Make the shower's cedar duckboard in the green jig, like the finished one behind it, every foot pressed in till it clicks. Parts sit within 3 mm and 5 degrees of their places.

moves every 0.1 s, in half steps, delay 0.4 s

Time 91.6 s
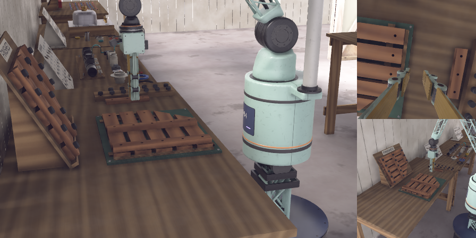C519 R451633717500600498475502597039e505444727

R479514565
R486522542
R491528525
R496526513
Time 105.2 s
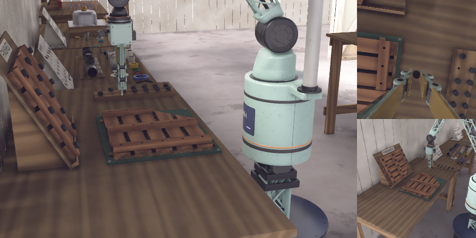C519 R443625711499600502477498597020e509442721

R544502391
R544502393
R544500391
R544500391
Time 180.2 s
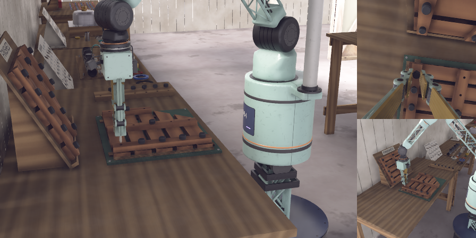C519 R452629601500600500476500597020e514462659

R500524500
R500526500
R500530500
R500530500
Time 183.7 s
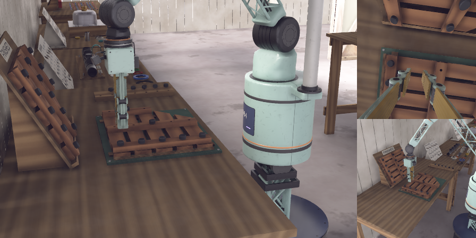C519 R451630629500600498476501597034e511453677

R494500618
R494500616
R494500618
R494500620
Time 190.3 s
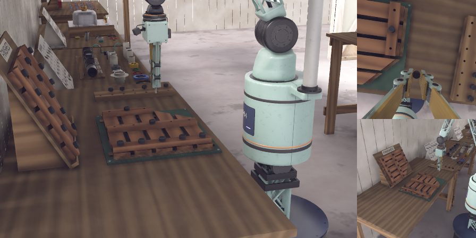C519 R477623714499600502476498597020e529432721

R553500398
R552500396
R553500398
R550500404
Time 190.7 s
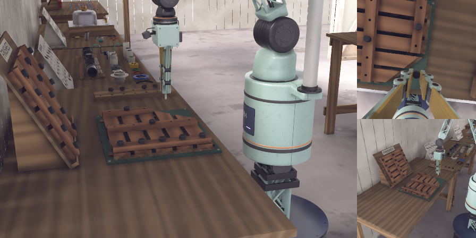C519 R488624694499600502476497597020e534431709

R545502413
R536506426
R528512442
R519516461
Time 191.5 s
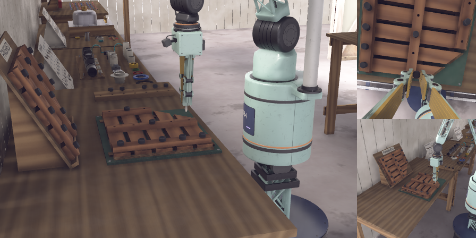C519 R505625660499600501476498597020e543433690

hold
hold
R500508500
R498514500
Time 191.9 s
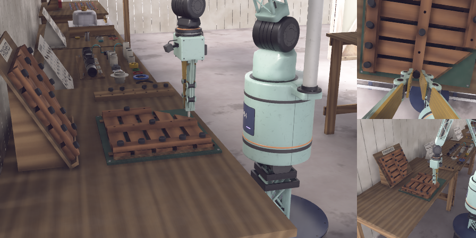C519 R506628657500600500476500597020e540435688

R498518500
R500518500
R500520500
R500524500
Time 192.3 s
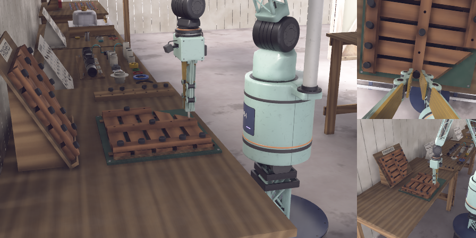C519 R506629658500600500476500597020e539435687

R500526500
R500528500
R500528500
R500526500
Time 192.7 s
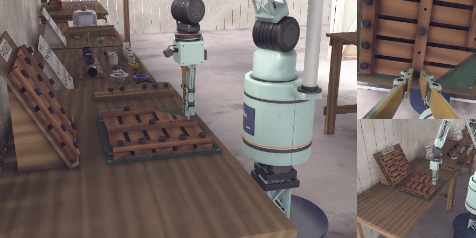C519 R506633657500600500476500597020e536438684

R500520500
hold
hold
R500512500
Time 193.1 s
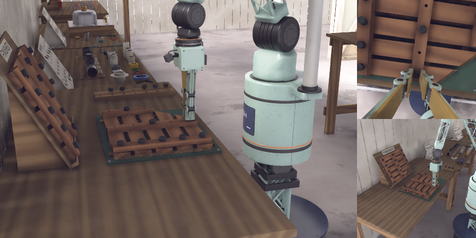C519 R506637658500600500476500597020e533440681

R500504500
R500500500
R500496500
hold
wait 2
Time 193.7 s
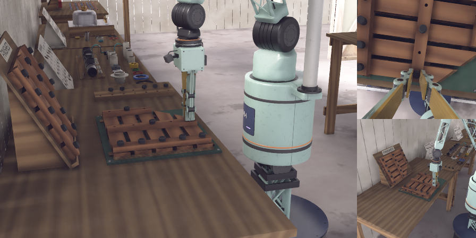C519 R506637658500600500476500597020e533440682

R500498500
R500502500500500500515
hold
hold
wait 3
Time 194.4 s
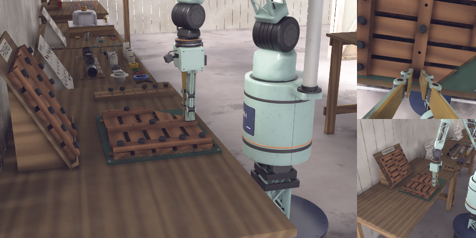C519 R506637658500600500476500597022e533440682

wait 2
R500492500
R498486502
R497476508
R495474519
R489474540
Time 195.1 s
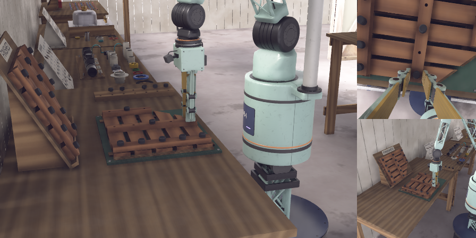C519 R506636658500600500476500597035e533439682

R482480561
R475490582
R473496595
R470502605
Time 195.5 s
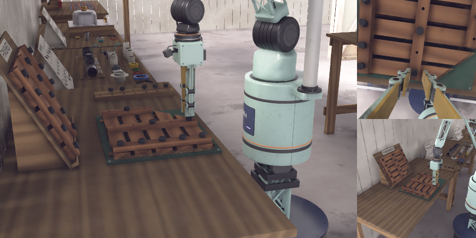C519 R505631662500600500476500597035e536436688

R468502607
R468500609
R468500607
R468500609
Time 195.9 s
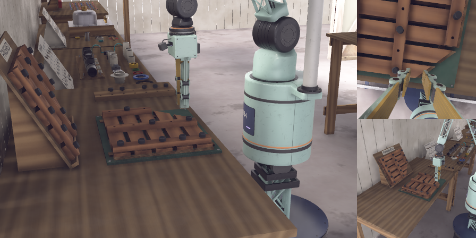C519 R500630680501600498476502597035e533434701

R468502609
R468502609
R468500609
R468500609
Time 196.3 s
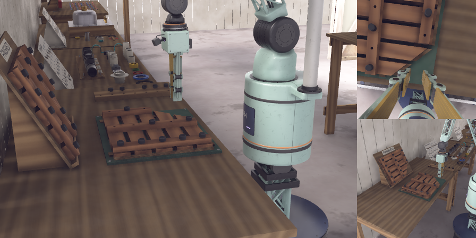C519 R493630702501600497476503597035e528433715

R469500611
R468502609
R470502609
R470502609
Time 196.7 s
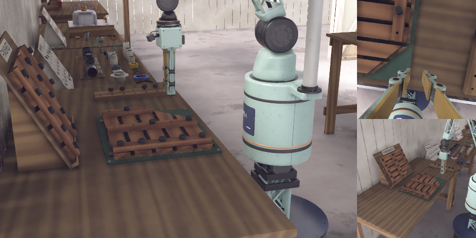C519 R487630724501600497476503597035e524434730

R468500609
R468500609
R468500607
R469502601
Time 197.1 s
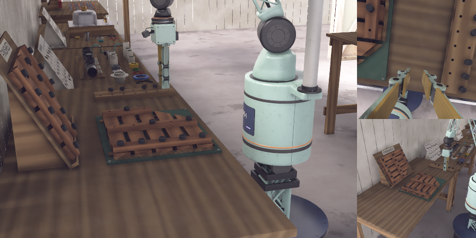C519 R480630746500600497476503597035e522435744

R474502590
R478506576
R484510561
R489518540
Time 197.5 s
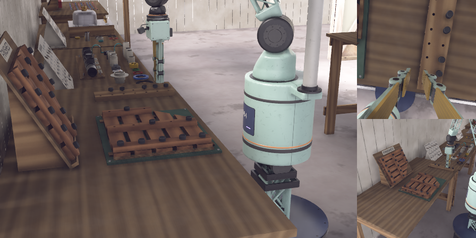C519 R474630767500600497476503597035e520437757

R491520523
R495520511
R499514504
hold
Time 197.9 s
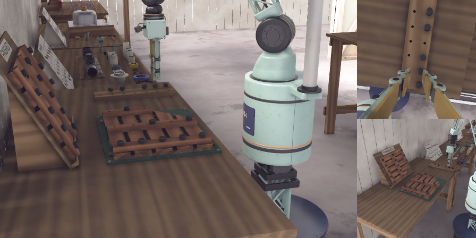C519 R471632780500600498476502597035e517440764

hold
hold
R500514500
R500526500
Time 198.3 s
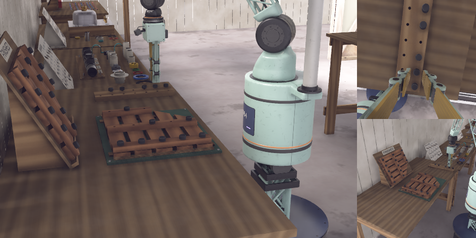C519 R470635781500600499476501597035e514442766

R500530500
R500520500
R500512500
R500508500
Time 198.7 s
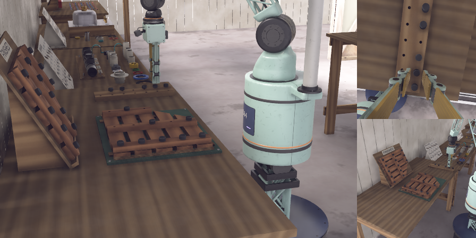C519 R470637781500600500476500597035e512443766

R500504500
hold
hold
R500500500502500500464
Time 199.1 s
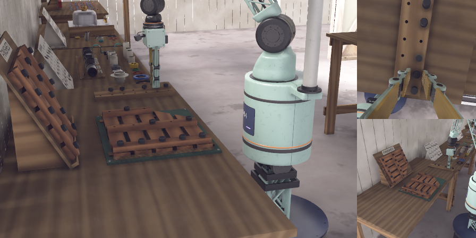C519 R470640781500600500476500597035e509445767

hold
R500500500500500500500
hold
hold
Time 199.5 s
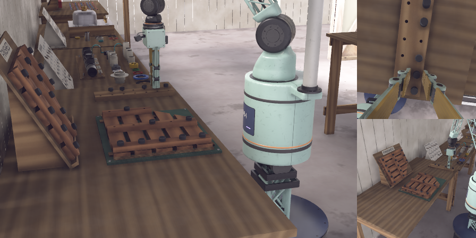C519 R470641781500600500476500597035e509445767

hold
hold
hold
R500490500
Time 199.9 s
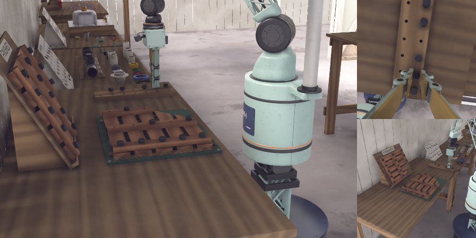C519 R470641781500600500476500597020e509445767

R500478500
R500460500
R500450498
R503442492
R503446479
R506456459
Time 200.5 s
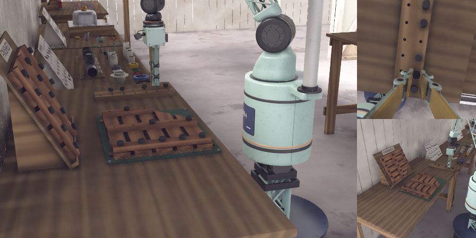C519 R470637781500600500476500597020e513443766

R508468438
R513486416
R517496401
R519502390
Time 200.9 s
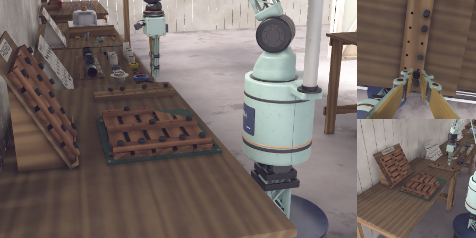C519 R471625777500600500476500597020e523436760

R519500388
R519500388
R517502389
R519502388
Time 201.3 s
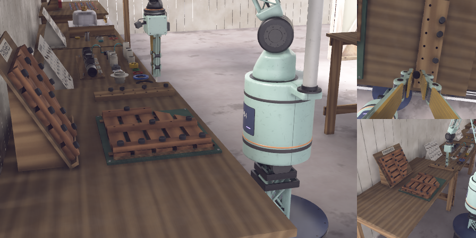C519 R474624758500600502476498597020e526433747

R519502388
R519500388
R519502388
R521502388
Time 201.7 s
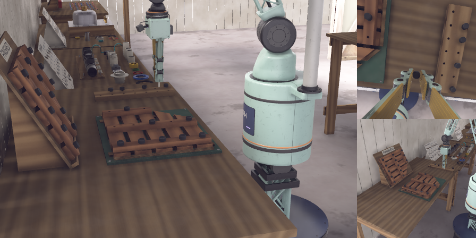C519 R477624735500600503476497597020e527432734

R521502388
R519500388
R519500388
R519502388
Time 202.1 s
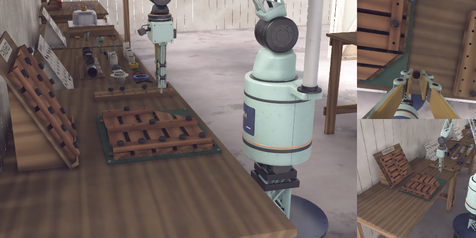C519 R481624713499600503476497597020e529432721

R519502386
R517502389
R517502389
R518502397
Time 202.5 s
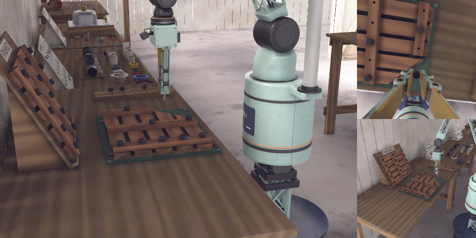C519 R484623690499600503476497597020e532432709

R515502405
R514506423
R510512440
R506518459
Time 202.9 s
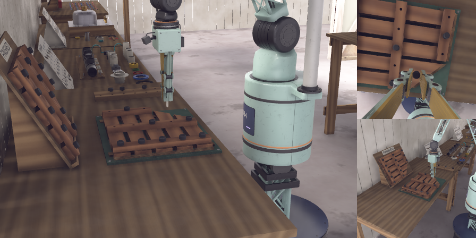C519 R488624668499600503476497597020e534434696

R505520475
R500520488
R499514496
hold
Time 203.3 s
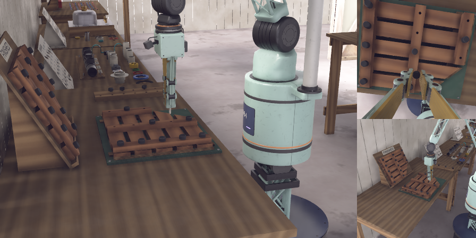C519 R490625655500600502476498597020e534437688

hold
hold
R500508500
R500514500
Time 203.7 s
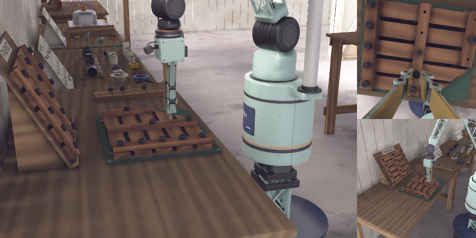C519 R490628654500600500476500597020e532438686

R500518500
R500518500
R500522500
R500526500
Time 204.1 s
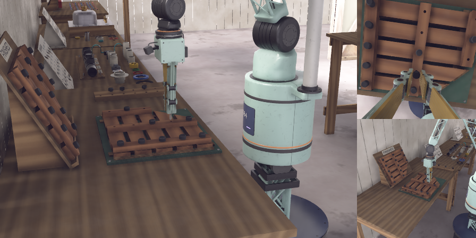C519 R490630654500600500476500597020e531439686

R500526500
R500530500
R500528500
R500534500
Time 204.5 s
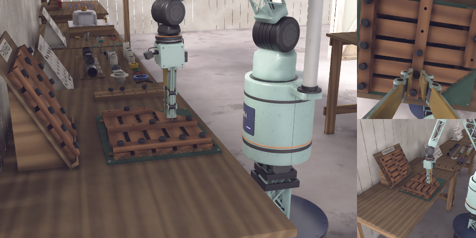C519 R490634654500600500476500597020e528441683

R500522500
R500520500
hold
hold
